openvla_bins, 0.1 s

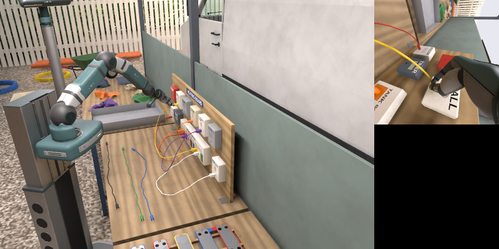R -96 -132 1991, 78 52 36, -16 -38 91, 0, tips 14 37 124, 17 53 125, 7 44 65. Base. Camera 964, -4 -91 -40

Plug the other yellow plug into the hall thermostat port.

125 128 128 128 128 128 1 128 128 128 128 128 128 128 128 128 128 128 128
